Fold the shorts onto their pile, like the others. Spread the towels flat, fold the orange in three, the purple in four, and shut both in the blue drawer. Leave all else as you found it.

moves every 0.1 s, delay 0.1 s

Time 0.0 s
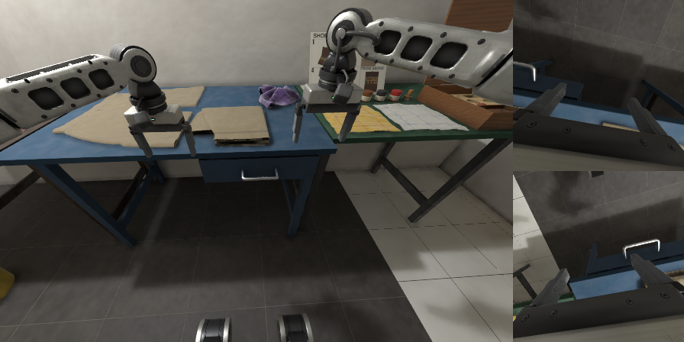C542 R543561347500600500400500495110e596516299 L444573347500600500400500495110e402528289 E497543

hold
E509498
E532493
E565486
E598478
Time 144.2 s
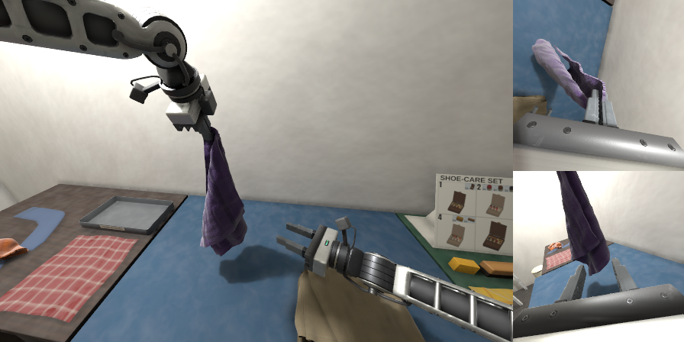C528 R521594338419510557558500582047e618573259 L473532359509582557512442581003e420484273 E498528

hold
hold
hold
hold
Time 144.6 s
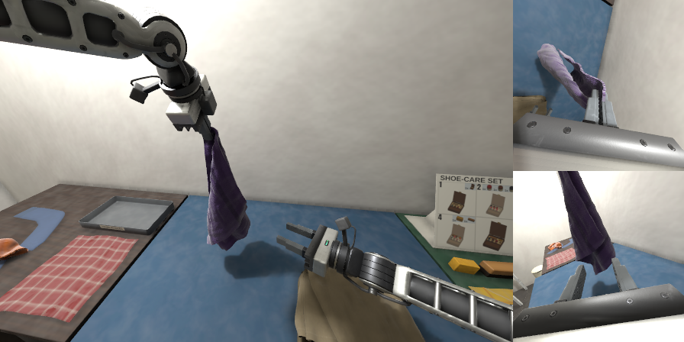C528 R521594338419510557558500582047e618573259 L473532359509582557512442581003e420484273 E498528

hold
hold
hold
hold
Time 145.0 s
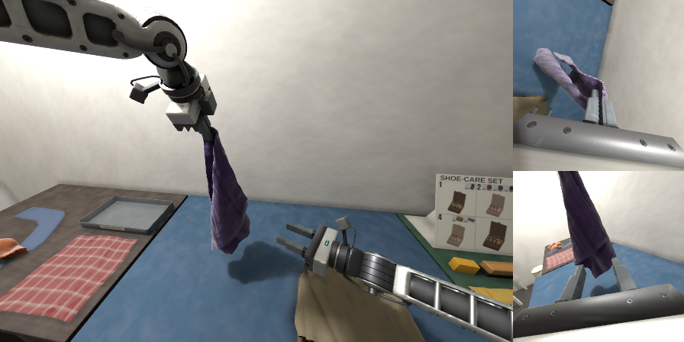C528 R521594338419510557558500582047e618573259 L473532359509582557512442581003e420484273 E498528

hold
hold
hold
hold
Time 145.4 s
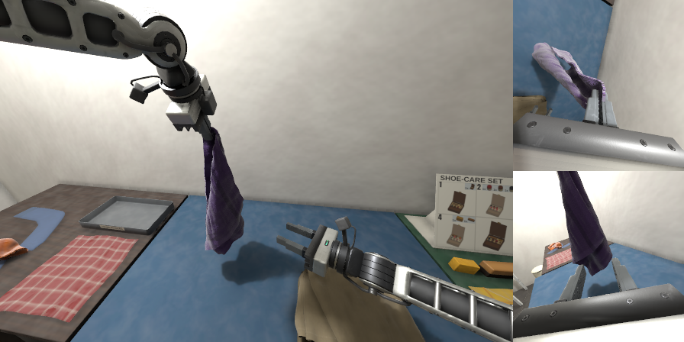C528 R521594338419510557558500582047e618573259 L473532359509582557512442581003e420484273 E498528

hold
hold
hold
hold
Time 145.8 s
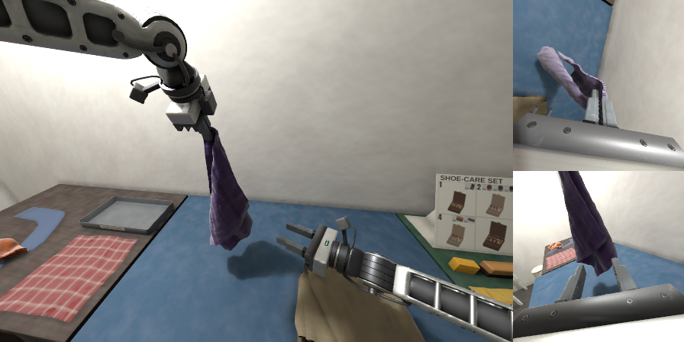C528 R521594338419510557558500582047e618573259 L473532359509582557512442581003e420484273 E498528

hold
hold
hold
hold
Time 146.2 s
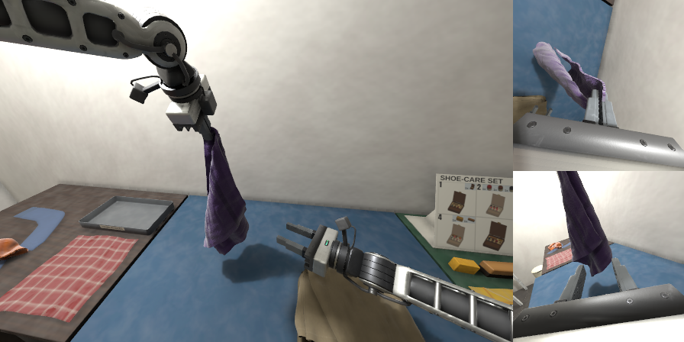C528 R521594338419510557558500582047e618573259 L473532359509582557512442581003e420484273 E498528

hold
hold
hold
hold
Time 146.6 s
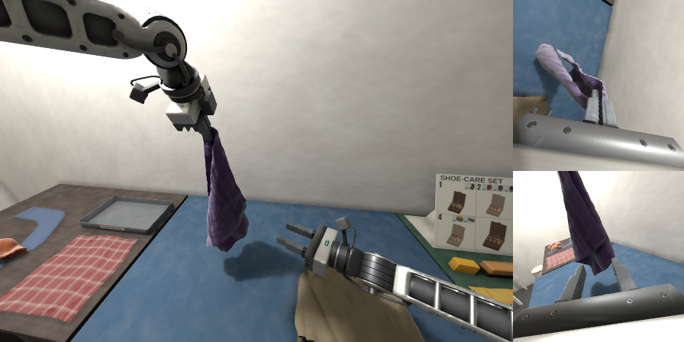C528 R521594338419510557558500582047e618573259 L473532359509582557512442581003e420484273 E498528

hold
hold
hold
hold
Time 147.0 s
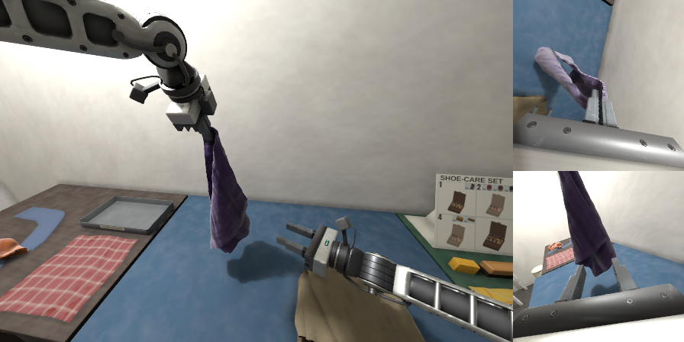C528 R521594338419510557558500582047e618573259 L473532359509582557512442581003e420484273 E498528

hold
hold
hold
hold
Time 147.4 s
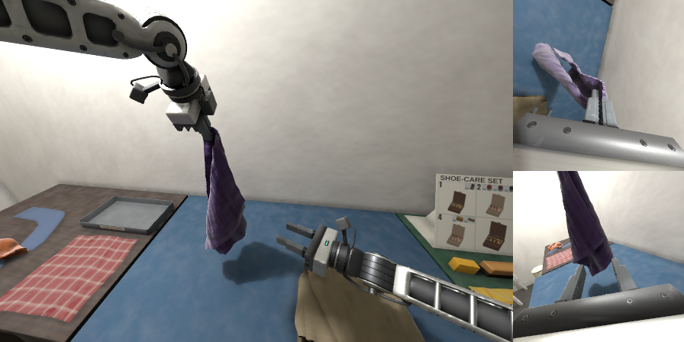C528 R521594338419510557558500582047e618573259 L473532359509582557512442581003e420484273 E498528

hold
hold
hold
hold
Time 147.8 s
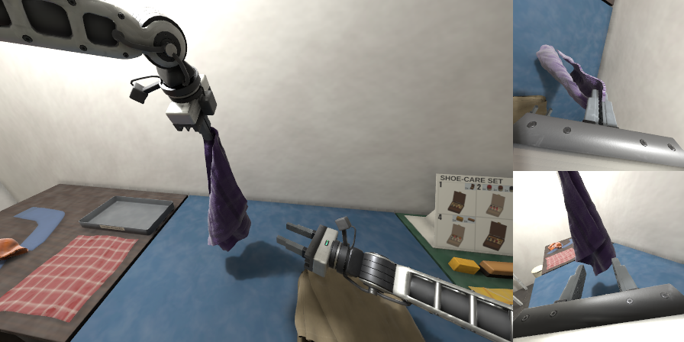C528 R521594338419510557558500582047e618573259 L473532359509582557512442581003e420484273 E498528

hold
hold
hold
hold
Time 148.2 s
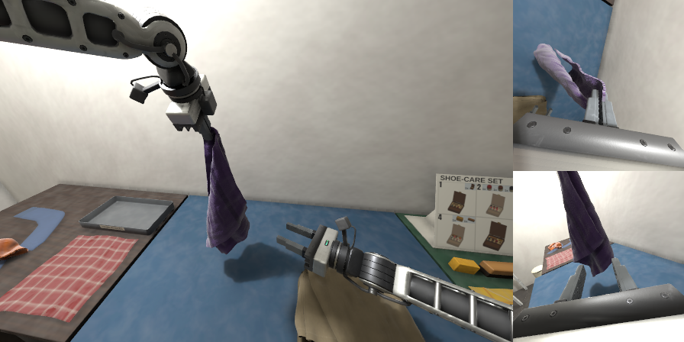C528 R521594338419510557558500582047e618573259 L473532359509582557512442581003e420484273 E498528

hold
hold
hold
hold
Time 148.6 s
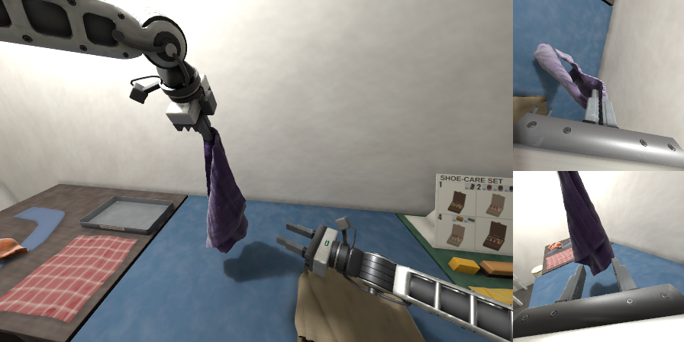C528 R521594338419510557558500582047e618573259 L473532359509582557512442581003e420484273 E498528

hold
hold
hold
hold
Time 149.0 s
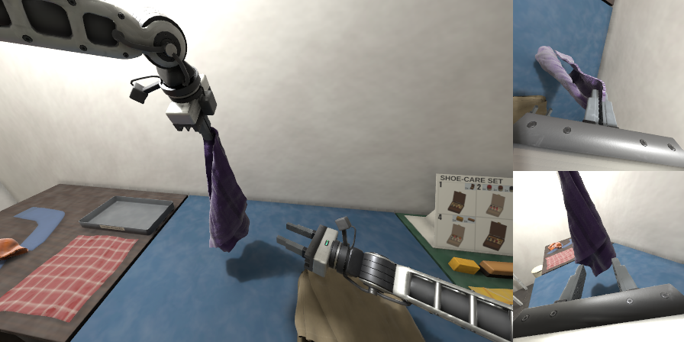C528 R521594338419510557558500582047e618573259 L473532359509582557512442581003e420484273 E498528

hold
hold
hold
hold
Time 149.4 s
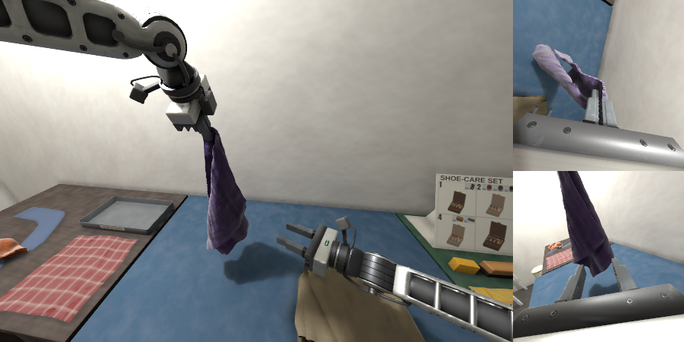C528 R521594338419510557558500582047e618573259 L473532359509582557512442581003e420484273 E498528

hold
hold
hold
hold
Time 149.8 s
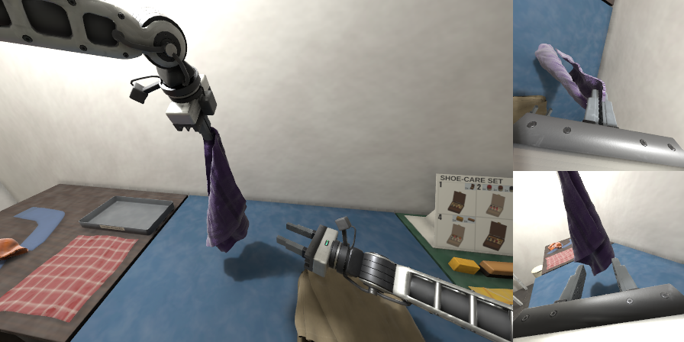C528 R521594338419510557558500582047e618573259 L473532359509582557512442581003e420484273 E498528

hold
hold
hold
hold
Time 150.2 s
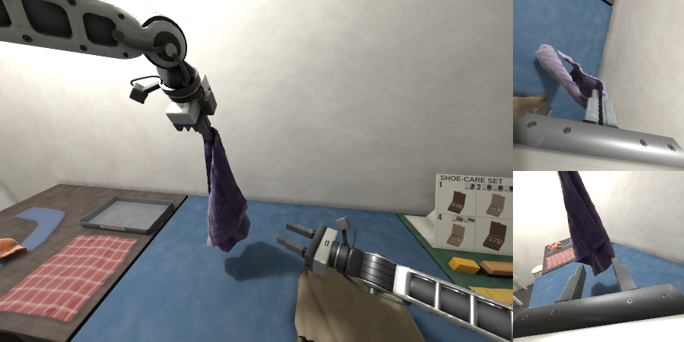C528 R521594338419510557558500582047e618573259 L473532359509582557512442581003e420484273 E498528

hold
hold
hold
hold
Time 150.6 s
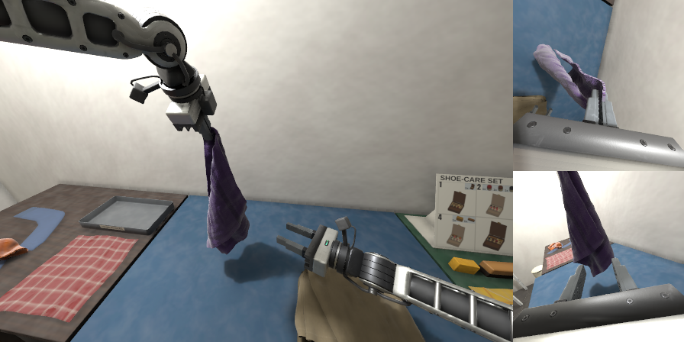C528 R521594338419510557558500582047e618573259 L473532359509582557512442581003e420484273 E498528

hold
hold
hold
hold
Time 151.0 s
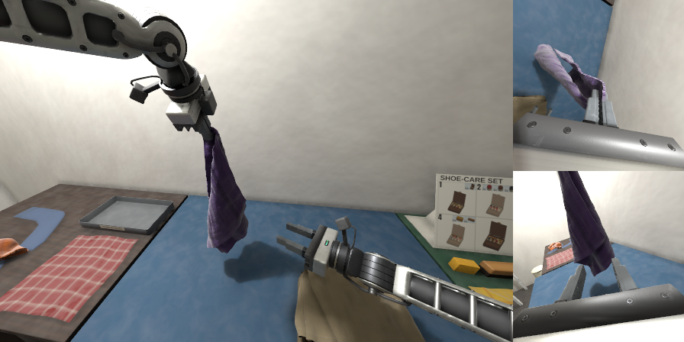C528 R521594338419510557558500582047e618573259 L473532359509582557512442581003e420484273 E498528

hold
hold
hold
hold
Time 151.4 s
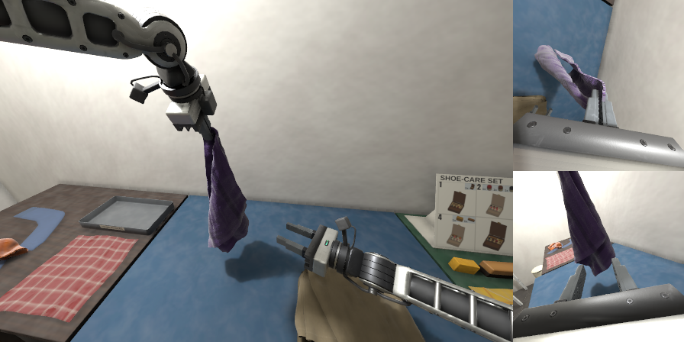C528 R521594338419510557558500582047e618573259 L473532359509582557512442581003e420484273 E498528

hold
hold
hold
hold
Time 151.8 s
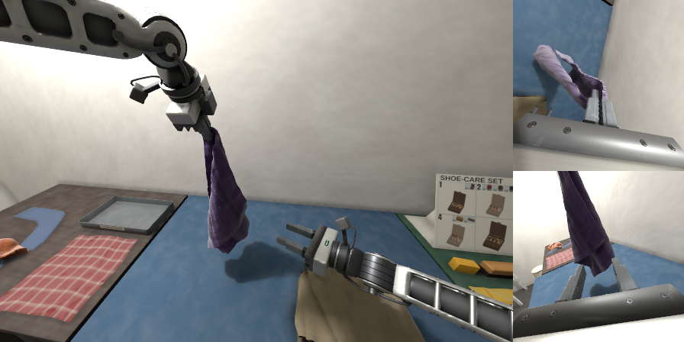C528 R521594338419510557558500582047e618573259 L473532359509582557512442581003e420484273 E498528

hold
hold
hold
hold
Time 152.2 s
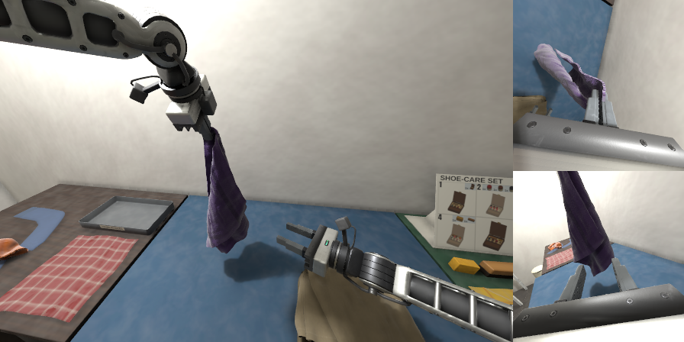C528 R521594338419510557558500582047e618573259 L473532359509582557512442581003e420484273 E498528

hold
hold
L500500500500502500500
R499500499500499500500 L500500499499504500500
R497500499500498500500 L499500499499506500500
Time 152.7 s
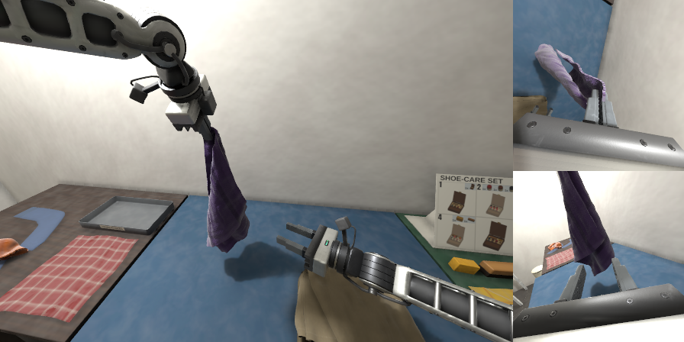C528 R521594337418510557557500582047e618573259 L473532358510582556514443581003e419485274 E498528

R497500499500498500500 L499500498500507500500
R496500498499497500500 L500500498499509500500
R496500497499497499500 L500500498499511500500
R496499498500497499500e501490509 L499500498499511500500
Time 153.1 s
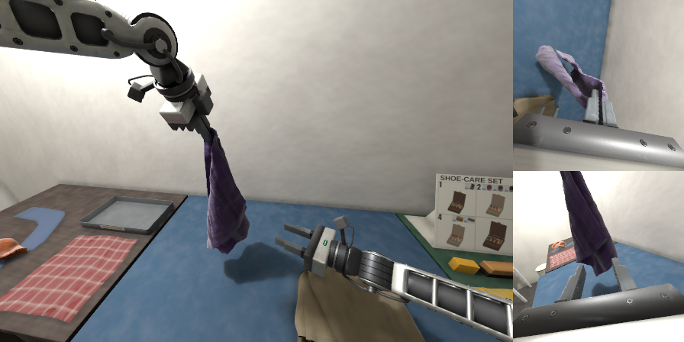C528 R519594337416510554554500584047e619572261 L472532358516583554523444580003e416486274 E498528

R495499497500497500500 L499500497499511500500
R495499498500496500500 L499500498499511500500
R495500497499496500500 L500499498500511500500
R495499498500497499500 L500500498500511501500
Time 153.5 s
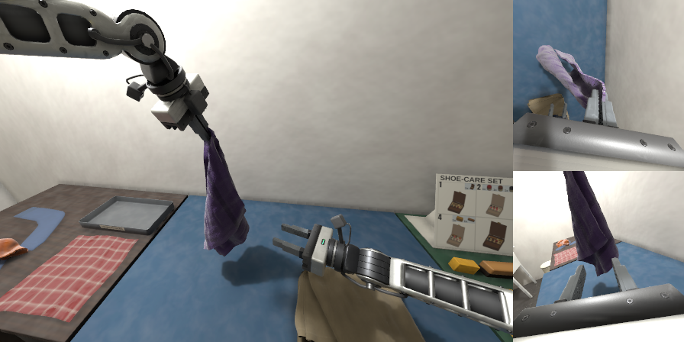C528 R517594336414511550550500587047e619568265 L472532357525583550535445575003e412490275 E498528

R496500497500497499500e500491508 L500500497500511501500
R495500497500496500500 L499500498499510500500
R496499498500496500500 L499500498499510500500
R495499498500496500500 L499500498500511501500
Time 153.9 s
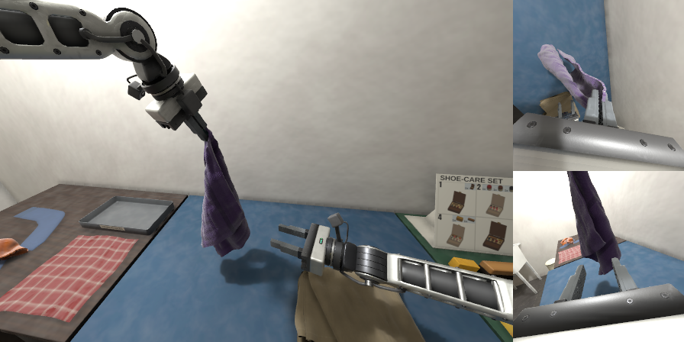C528 R515593335412512545546500589047e619564268 L472532356531584545547445569003e409493276 E498528

R495499498500497500500 L499500497500511501500
R495499497500497500500e498492508 L499500498500511500500
R495499497500497500500e498490509 L500500498501511500500
R496499498500496500500 L499500498501510501500
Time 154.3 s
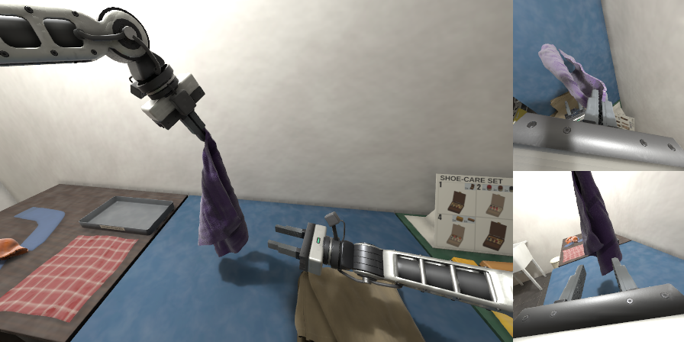C528 R513593334409511541541500591047e618562271 L471532355538584539558446561003e407496277 E498528

R496500498500496500500 L499499498500510501500
R495499498500497501500 L500500498500511501500
R495499497500497501500 L500501498500511501500
R495499497500496500500e497493508 L499500498500511500500
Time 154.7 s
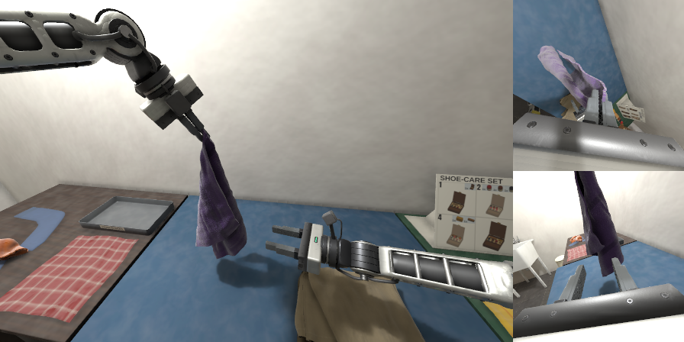C528 R511593333407511536536500593047e617559274 L471532354542584533567446550003e406499278 E498528

R496499498500496500500e497491509 L499500498500511500500
R496499498500497501500e497492508 L499499498500511500500
R495499497500497501500 L500500497500511501500
R495499497500496501500 L499500497500511501500
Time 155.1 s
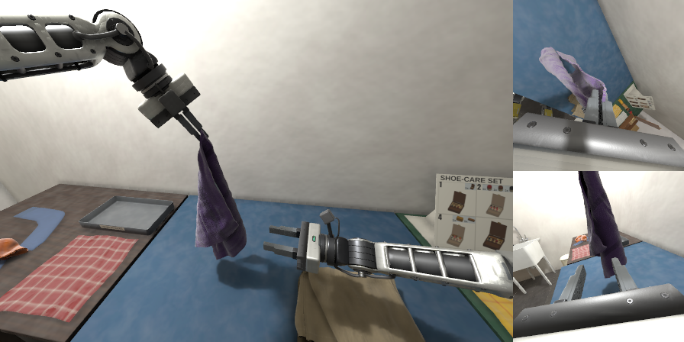C528 R509592331405510531531500595047e615556278 L471532353547584525576446538003e407502280 E498528

R496499498501496500500 L499500498499511500500
R496499498501497500500e496494507 L499500498499511500500
R495500498500497501500e495494508 L500500498500511500500
R496499498500497501500e495495507 L500500498500510500500
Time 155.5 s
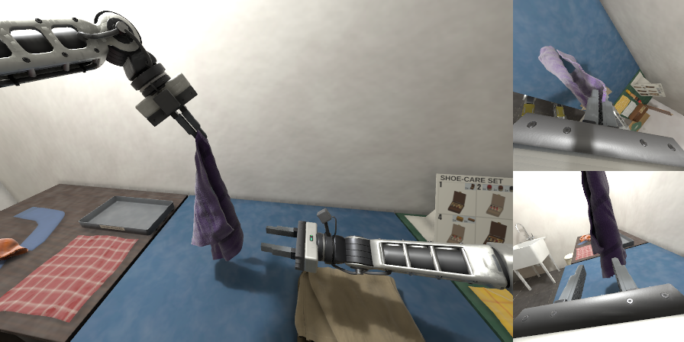C528 R507592330404509526526500596047e614554280 L470532352550585517580447527003e407503282 E498528

R497499498500498501500e497496505 L499500498500508500500
R497499498500498501500 L499500498500506500500
L500500499500505500500
hold
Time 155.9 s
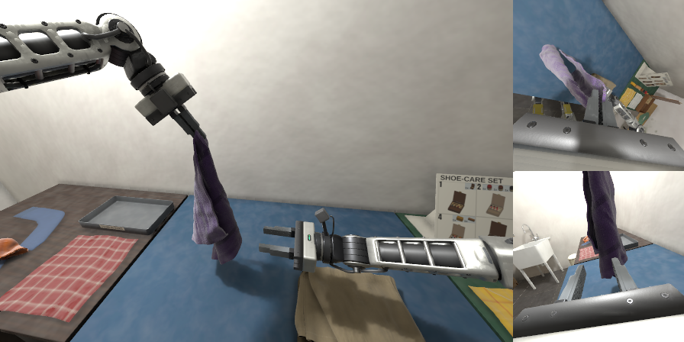C528 R506591330403508523523500597047e612552283 L470532351552585511583447517003e409505284 E498528

L500500500
hold
hold
hold
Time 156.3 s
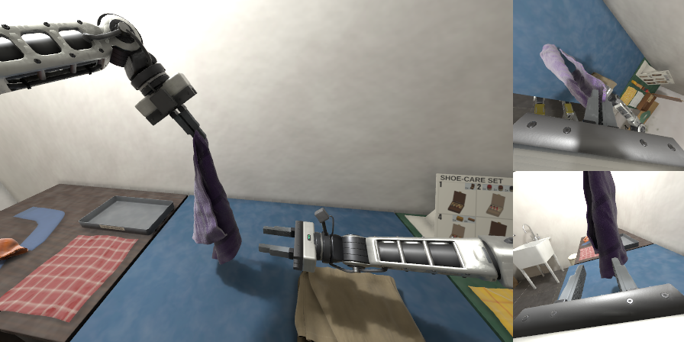C528 R506591330403508523523500597047e612552283 L470532351552585511583447517003e409505284 E498528

hold
hold
hold
hold
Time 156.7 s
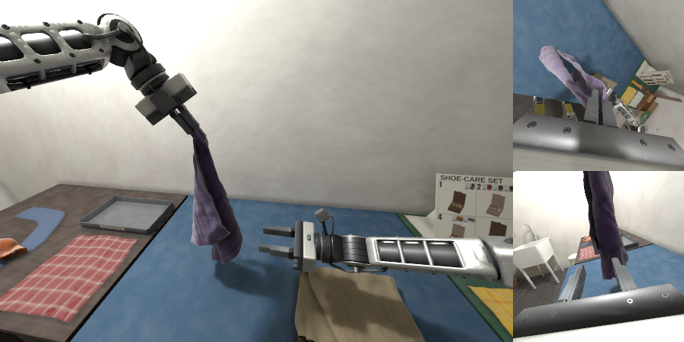C528 R506591330403508523523500597047e612552283 L470532351552585511583447517003e409505284 E498528

hold
hold
hold
hold
hold
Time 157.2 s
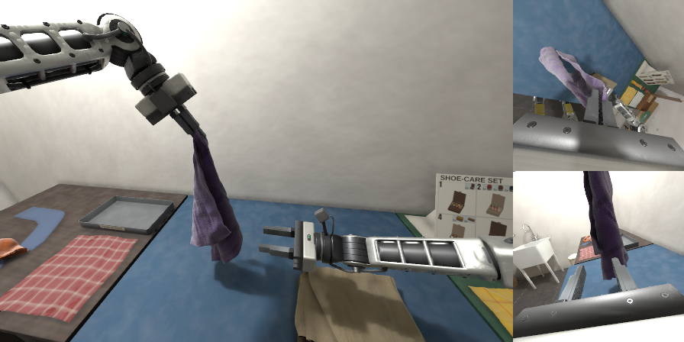C528 R506591330403508523523500597047e612552283 L470532351552585511583447517003e409505284 E498528

hold
hold
hold
hold
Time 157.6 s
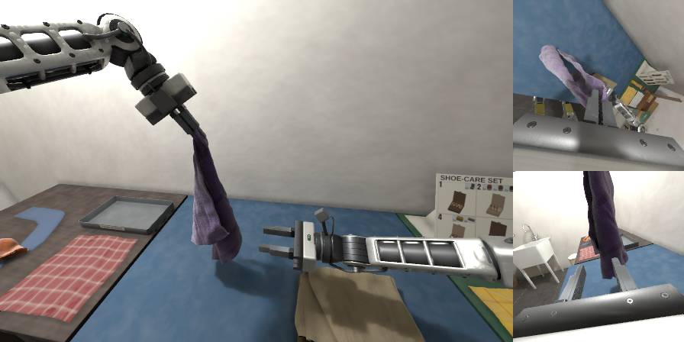C528 R506591330403508523523500597047e612552283 L470532351552585511583447517003e409505284 E498528

hold
hold
hold
R497499500501499499497
R493499500501499497500
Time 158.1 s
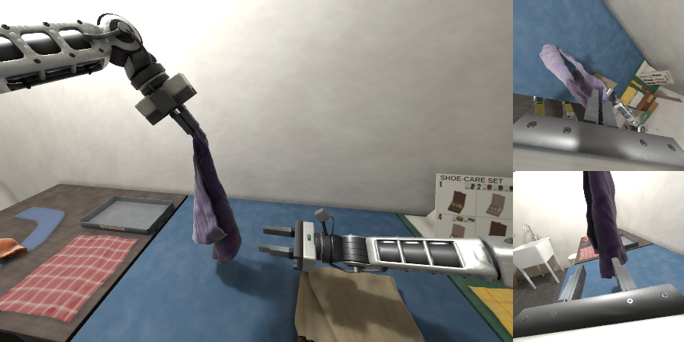C528 R506591330403508523523500597047e612552283 L470532351552585511583447517003e409505284 E498528

R489498501501499496500
R486497501501498495495
R484496501501497493500
R482495501502497492497
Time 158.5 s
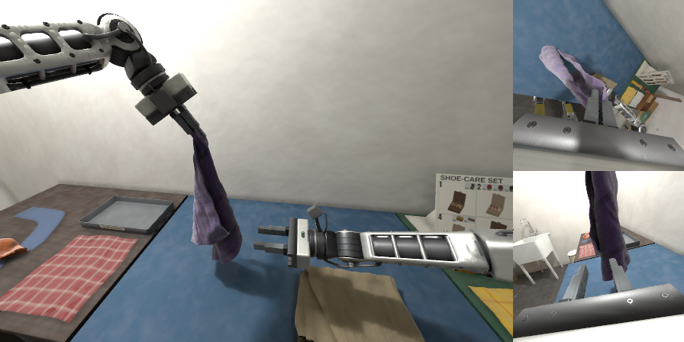C528 R501590330403514521520497598039e609548287 L470532351552585511583447517003e409505284 E498528

R480496501502497492500e484480517
R481496502501497493497e481477518
R483496502501497493500
R485497501502498494500
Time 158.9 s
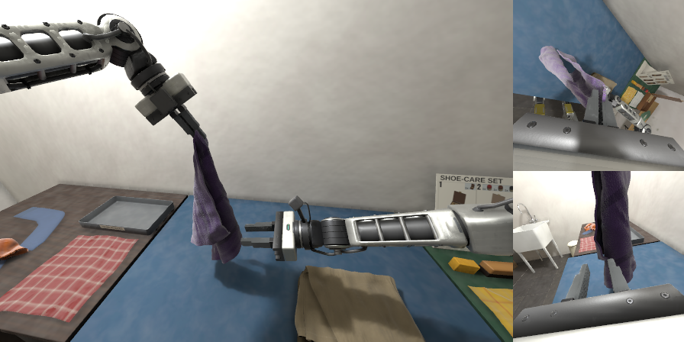C528 R493589331404524516515493599033e601540294 L470532351552585511583447517003e409505284 E498528

R489497501501498496500
R493498501500498497500
R496499500
hold
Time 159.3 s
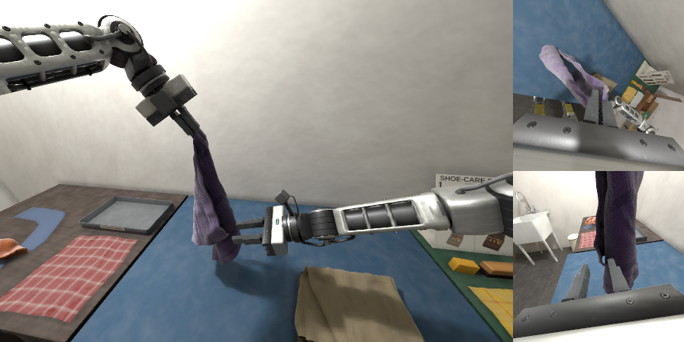C528 R488588331406530514512491599033e597536297 L470532351552585511583447517003e409505284 E498528

hold
hold
hold
R498501501
R496502501
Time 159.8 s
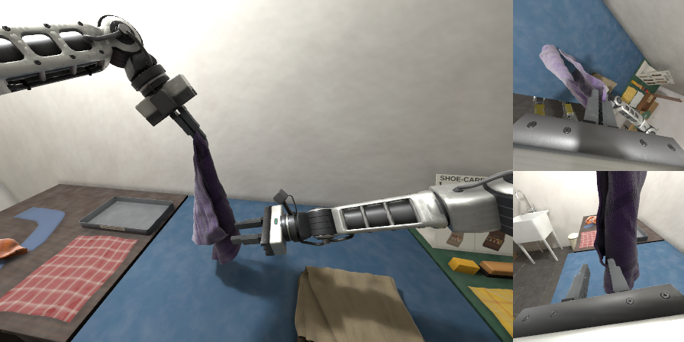C528 R488588331406530514512491599033e597537297 L470532351552585511583447517003e409505284 E498528

R493503501
R490503501
R487504501
R486505502
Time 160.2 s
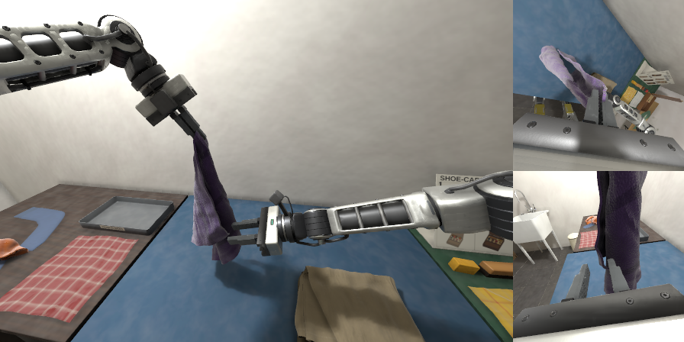C528 R485589331406530514512491599033e594539299 L470532351552585511583447517003e409505284 E498528

R486506502
R486506502
R487505502
R489504501
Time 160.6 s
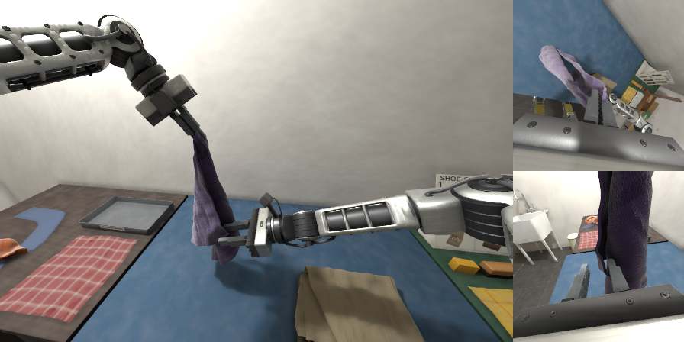C528 R479591332406530514512491599033e590542301 L470532351552585511583447517003e409505284 E498528

R492503501
R495502501
R497501500
hold
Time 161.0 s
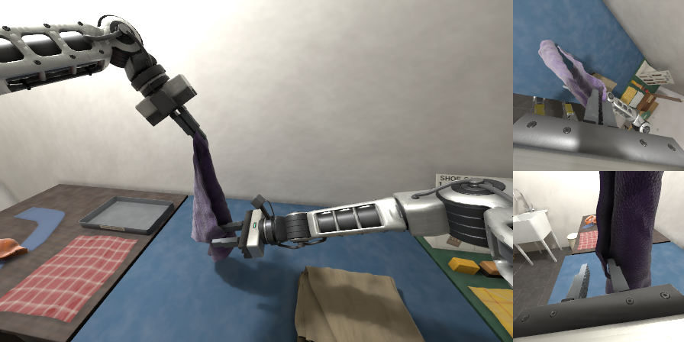C528 R475593333406530514512491599033e587544302 L470532351552585511583447517003e409505284 E498528

hold
hold
hold
hold
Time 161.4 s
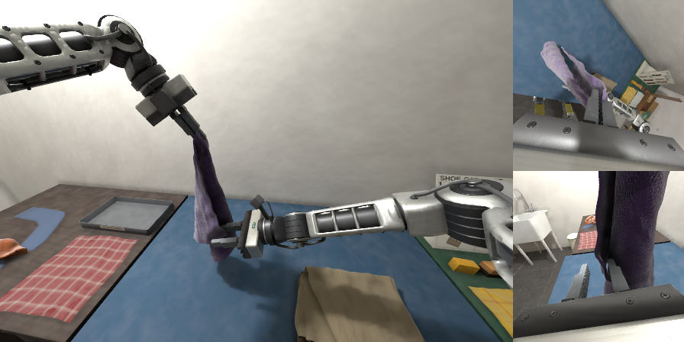C528 R475593333406530514512491599033e587544302 L470532351552585511583447517003e409505284 E498528

hold
hold
R500500501500500500467
hold
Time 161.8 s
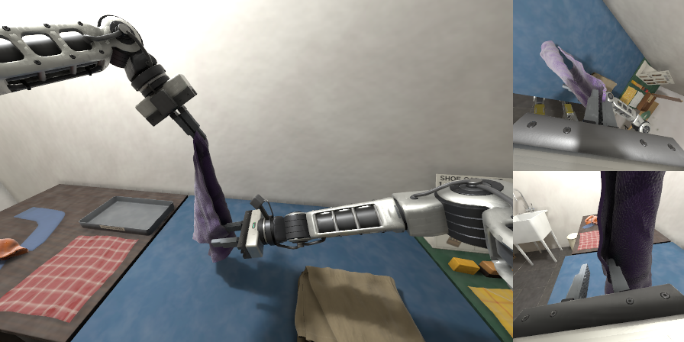C528 R475593333406530514512491599033e587544302 L470532351552585511583447517003e409505284 E498528

R500500500
hold
hold
hold
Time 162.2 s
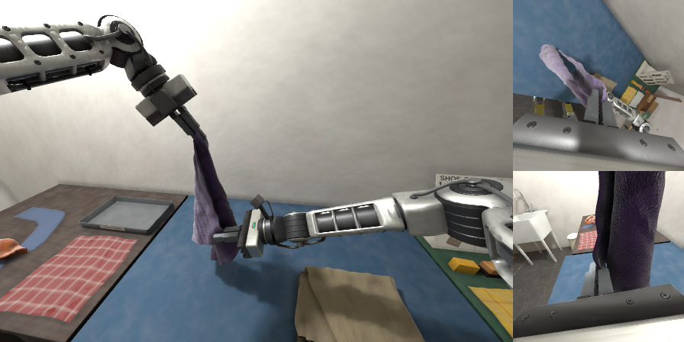C528 R475593333406530514512491599003e587544302 L470532351552585511583447517003e409505284 E498528

hold
hold
hold
hold
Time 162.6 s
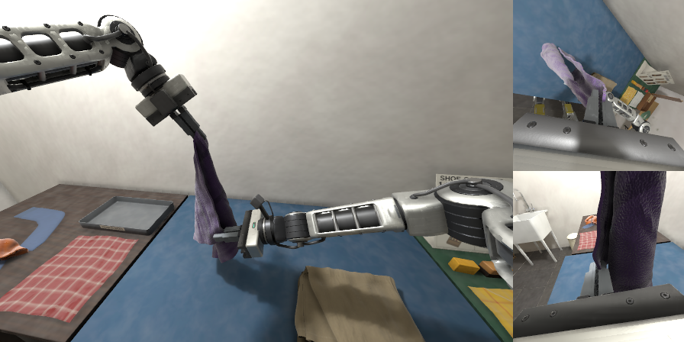C528 R475593333406530514512491599003e587544302 L470532351552585511583447517003e409505284 E498528

hold
hold
hold
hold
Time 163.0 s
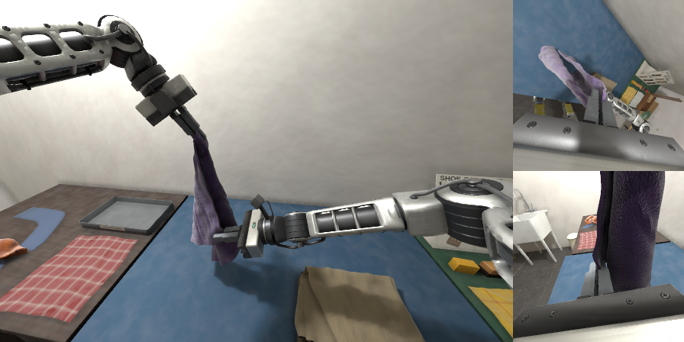C528 R475593333406530514512491599003e587544302 L470532351552585511583447517003e409505284 E498528

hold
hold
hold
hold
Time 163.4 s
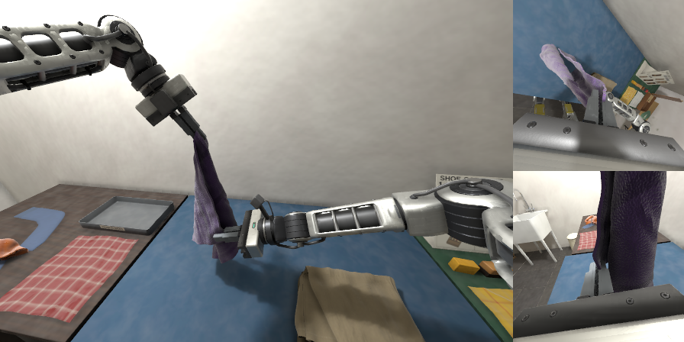C528 R475593333406530514512491599003e587544302 L470532351552585511583447517003e409505284 E498528

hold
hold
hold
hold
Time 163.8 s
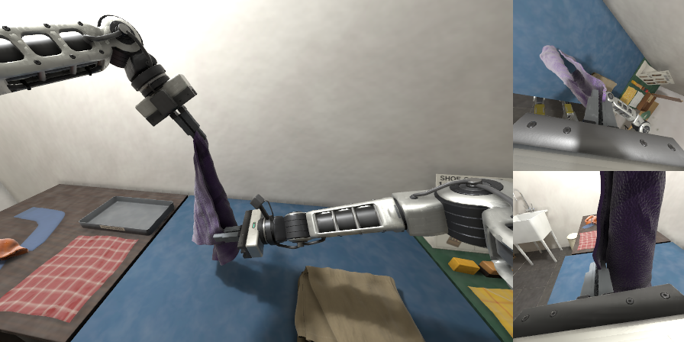C528 R475593333406530514512491599003e587544302 L470532351552585511583447517003e409505284 E498528

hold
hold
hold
R504500500501501498500 L500501500500499500500
R508500499501502496500 L499502501501497501500
